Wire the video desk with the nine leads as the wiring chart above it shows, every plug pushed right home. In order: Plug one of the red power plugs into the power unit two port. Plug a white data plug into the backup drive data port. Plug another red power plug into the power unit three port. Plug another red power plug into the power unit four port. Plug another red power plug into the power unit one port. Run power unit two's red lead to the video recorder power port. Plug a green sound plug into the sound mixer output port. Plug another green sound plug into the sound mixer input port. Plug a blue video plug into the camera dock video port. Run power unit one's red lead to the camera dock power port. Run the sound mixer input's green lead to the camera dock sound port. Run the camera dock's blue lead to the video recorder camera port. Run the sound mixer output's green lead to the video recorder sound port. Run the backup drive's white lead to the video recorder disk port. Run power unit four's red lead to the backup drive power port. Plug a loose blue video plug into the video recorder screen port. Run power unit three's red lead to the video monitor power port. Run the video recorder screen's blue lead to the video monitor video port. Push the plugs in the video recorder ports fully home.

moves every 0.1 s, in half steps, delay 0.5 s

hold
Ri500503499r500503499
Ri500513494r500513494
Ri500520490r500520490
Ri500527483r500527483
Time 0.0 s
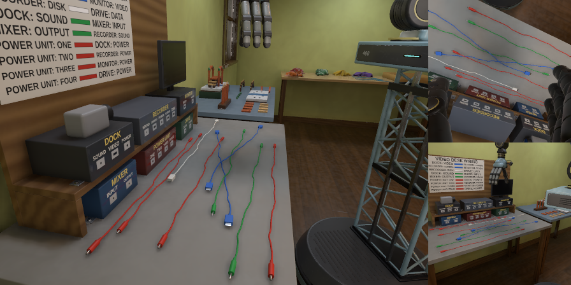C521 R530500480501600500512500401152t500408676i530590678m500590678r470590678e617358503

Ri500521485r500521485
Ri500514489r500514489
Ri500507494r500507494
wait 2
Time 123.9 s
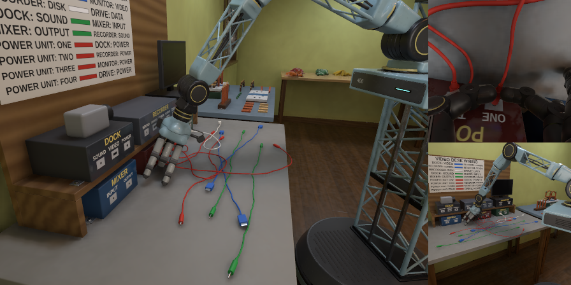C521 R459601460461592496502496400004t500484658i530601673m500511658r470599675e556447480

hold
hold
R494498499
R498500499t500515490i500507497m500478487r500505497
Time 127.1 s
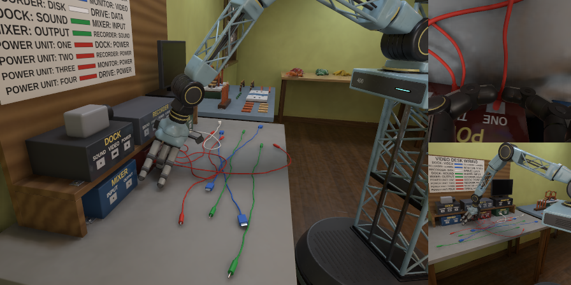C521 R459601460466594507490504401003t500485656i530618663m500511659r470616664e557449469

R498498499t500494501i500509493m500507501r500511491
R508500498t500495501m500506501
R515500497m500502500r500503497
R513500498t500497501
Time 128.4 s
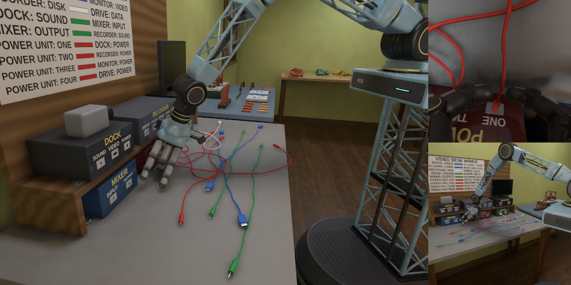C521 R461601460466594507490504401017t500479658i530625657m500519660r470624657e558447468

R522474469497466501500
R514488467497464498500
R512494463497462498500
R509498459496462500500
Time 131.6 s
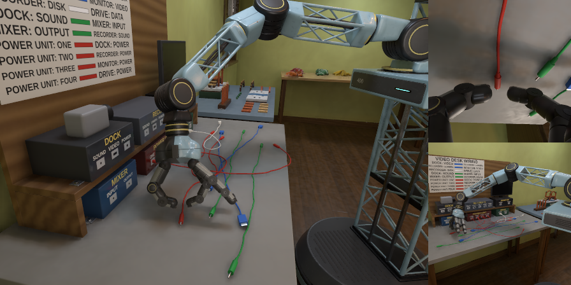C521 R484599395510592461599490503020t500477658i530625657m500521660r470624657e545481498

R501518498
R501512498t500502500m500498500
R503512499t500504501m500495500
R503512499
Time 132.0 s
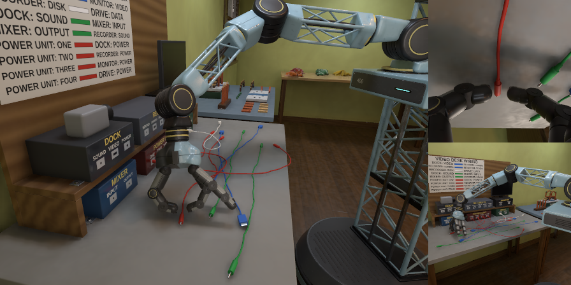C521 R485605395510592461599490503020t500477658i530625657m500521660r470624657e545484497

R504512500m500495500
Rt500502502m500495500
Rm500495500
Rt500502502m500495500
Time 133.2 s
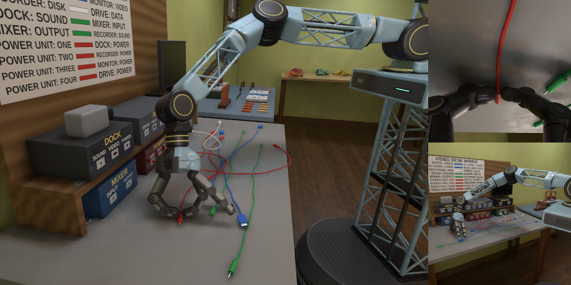C521 R484606395509592461600492503005t500482656i530624658m500511660r470624658e545485496

Rr500492505
Rr500492505
Ri500490507m500470478r500492505
Ri500490507r500492504
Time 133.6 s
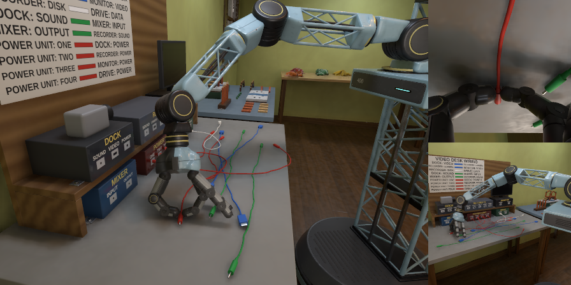C521 R484606395510592462599491503005t500483656i530619662m500511660r470614665e545486496

R503504499
R503496499i500492506
R501486498i500492506m500471477r500496502
R501472498
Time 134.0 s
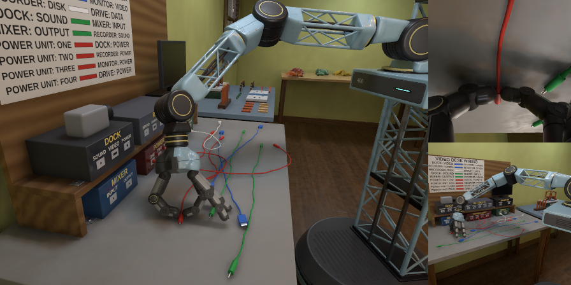C521 R484606395511592462599490503005t500483656i530618663m500511660r470606671e545486496

R501458498t500518489i500494504r500496501
R500450500t500515491m500474480r500496501
R500466500t500512493i500495503m500479485r500494502
R502488501t500509495i500495503m500484489r500495502
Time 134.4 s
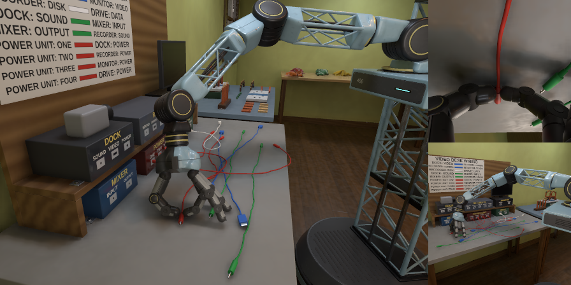C521 R485605395511592462599490503004t500483657i530613667m500511661r470598675e545485496

Rt500508496m500485490r500499501
Ri500498501r500502500
R499496502
R498482503500504500500r500502499
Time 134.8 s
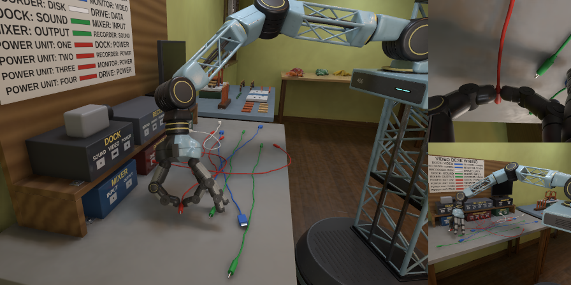C521 R485597394510592461600491503004t500483657i530607671m500511661r470593677e546480497

R500464507500512500500
R502456520501522498500
R503462532501532498500t500510494i500499500m500484489r500502499
R501470542499536497500t500512493m500481487
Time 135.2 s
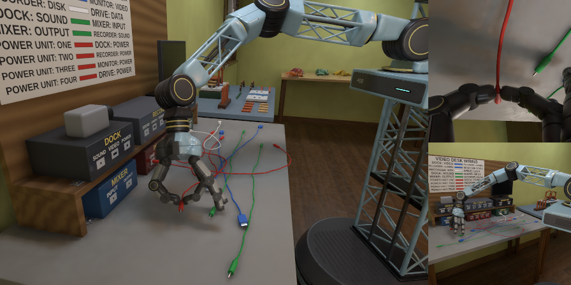C521 R485596395510592461599490503004t500483657i530602674m500510661r470592678e546478498

R501478547499538497500t500513492i500498501m500478485
R501484551499538497500t500515491i500497501m500476482
R502488554501536498500t500517489m500473479
R500490560501536498500t500519488i500497501m500471477
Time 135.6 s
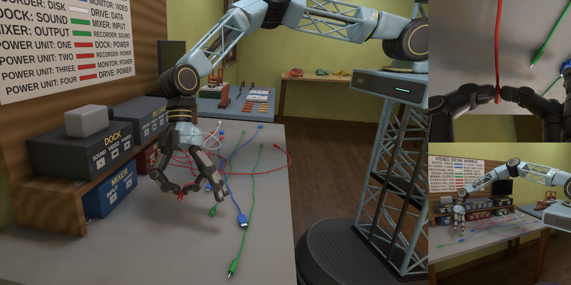C521 R485589397506592461599490491004t500483657i530602673m500510661r470593677e547471500

R499490562499538497500i500496501
R501490567499538497500t500520487m500469476
R499486575501536498500i500498501
R497480586501536498500
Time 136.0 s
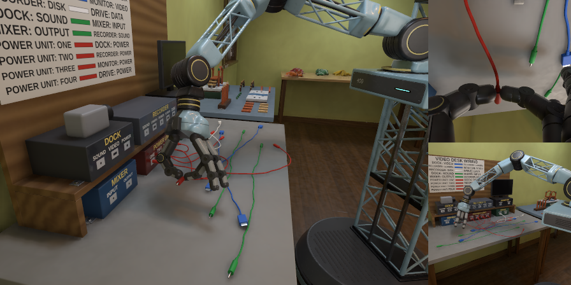C521 R485585409495592461591489461004t500483657i530598675m500510661r470594676e552455507

R497474595499538497500
R498470600499538497500
R499470598501538498500
R502472589501538498500
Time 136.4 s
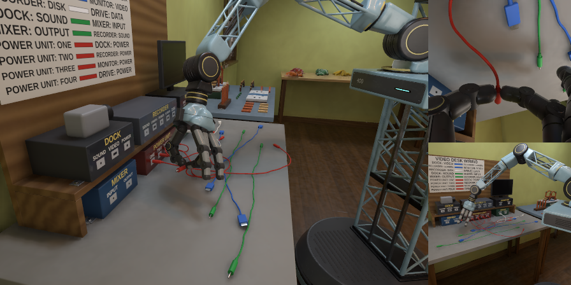C521 R485583423485592463577487437004t500484658i530595676m500511661r470594676e557443510

R505474579499536497500
R507478573499536497500
R506482570499538497500
R504484562501538498500
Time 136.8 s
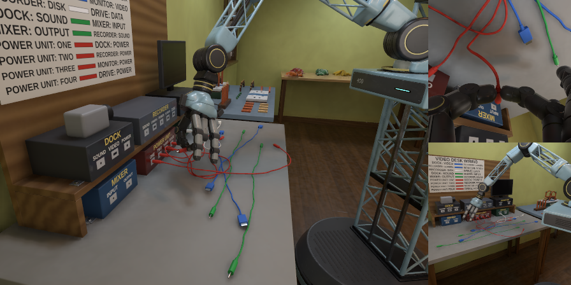C521 R484577444476592468556486418004t500484658i530595676m500511661r470594676e565430515

R501486558501538498500
R499488555500538500500
R493490553498538499500
R477494549498538499500
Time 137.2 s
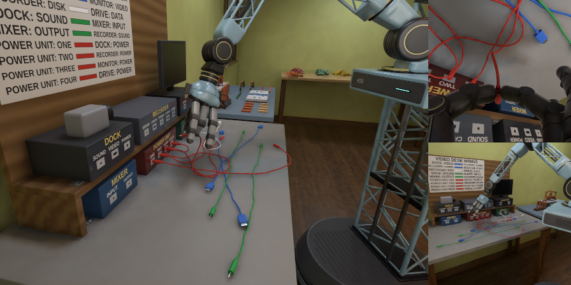C521 R485572459470592474535485407004t500484658i530594676m500511661r470594676e570422515

R463498545501534498500
R450504531501524498500
R448506519500512500500
R465506510
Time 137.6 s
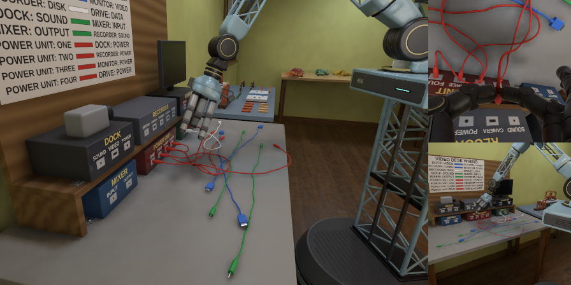C521 R484569473464592483503483402004t500484658i530594676m500511661r470594676e576414508

R486502504502500501500t500518488i500499500m500470478r500499500
Rt500517489m500473481
Rt500514491i500496502m500478485r500496502
Rt500510494i500496502m500483489r500496502
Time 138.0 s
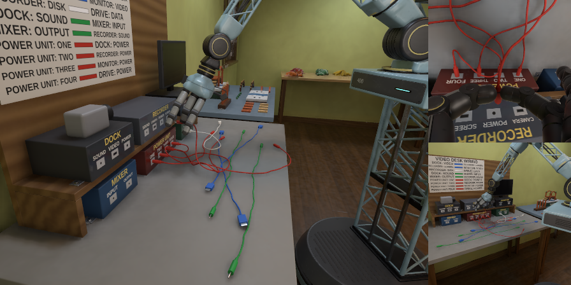C521 R475569480462592489485482403004t500484658i530594676m500511661r470594676e573417505

R497500501i500499501m500484490r500499501
R484502504i500501499r500501499
R471504506
R470504508i500502499r500502499
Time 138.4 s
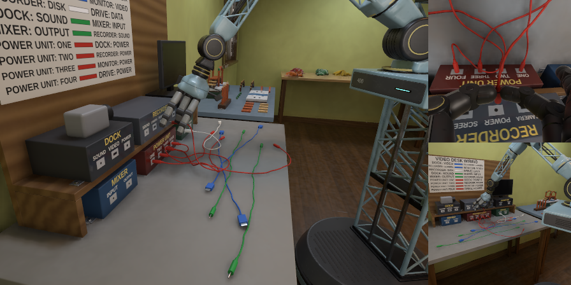C521 R473570480462592490485483403004t500484658i530593677m500511661r470593677e572418504

R476500505499500502500
R482498503
R486498504
R489500503500498500500
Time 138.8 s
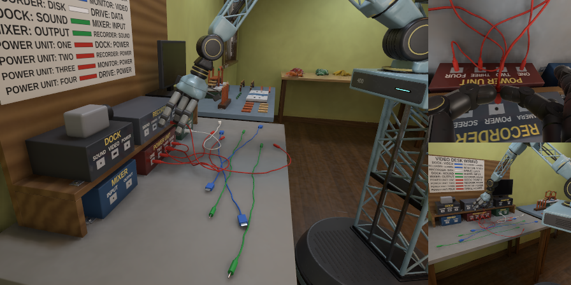C521 R470570481462592490485483403004t500483658i530592677m500511662r470592677e571419505

R489498503t500511493i500501500m500482488r500501500
R487496502t500513492m500479486
R488496500t500515490m500476483
Rt500517489m500473481
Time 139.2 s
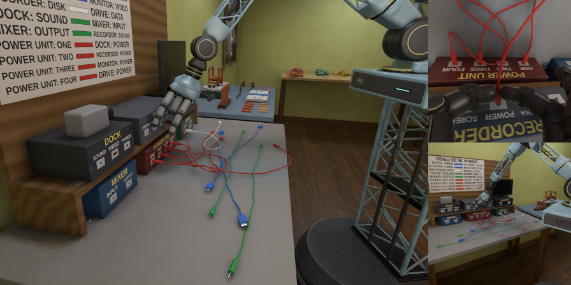C521 R466570482462592489486483403004t500483658i530593677m500511662r470593677e569422506

Rt500519487m500471478
Rt500520486m500469476
hold
Rt500514492m500478486
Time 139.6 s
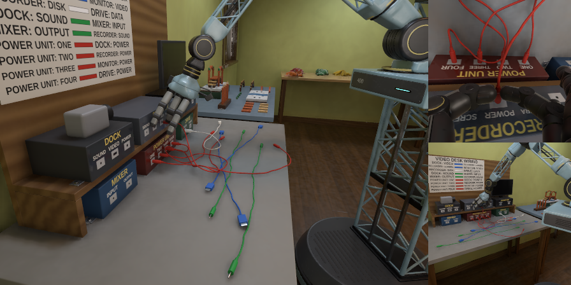C521 R465570482462592489486483402004t500483658i530595677m500511661r470595676e569422507

R497500501t500503498m500494497
R500500500t500499500m500500501
Rm500501500
Rt500499500
Rt500498500m500502500
Rt500496500m500504500
Rt500493500i500512493m500509499r500511494
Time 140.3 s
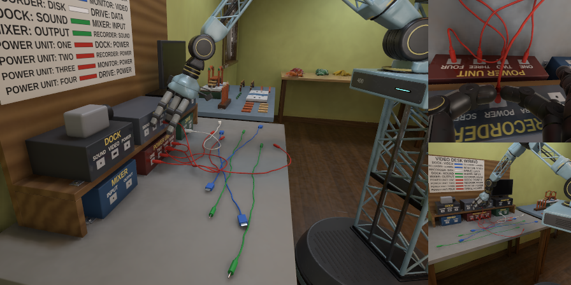C521 R465570482462592489486483402004t500483658i530595677m500511662r470595676e569422507

Ri500519490r500515492
Rt500497500i500523486m500505499r500525484
Rt500501500i500516489
Ri500507494r500513490
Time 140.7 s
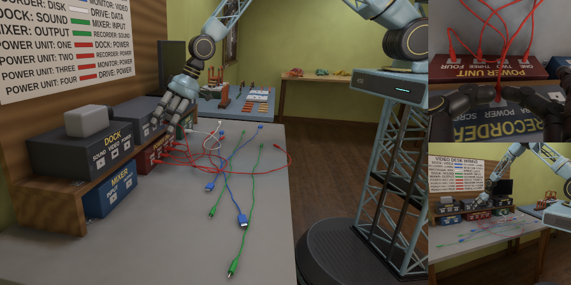C521 R465570482462592489486483402006t500482658i530595677m500512662r470595676e569422507

R500502500501494503500t500501500i500505495r500506495
R498508499505482512500i500505496
R496512500506474517500t500503500i500505496m500496499r500502498
R496514500507470520500t500505500m500494499
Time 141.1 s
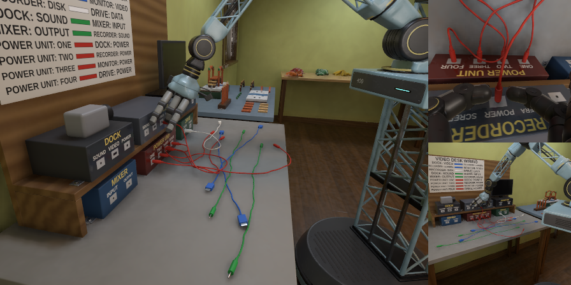C521 R465570482462592489486483402020t500476658i530616665m500520661r470615665e569422507

R497510501504476516500
R498504499501486510500t500504500m500495500
R498500499501496503500t500500501m500500501
R497500501t500504497i500498502m500490495r500497502
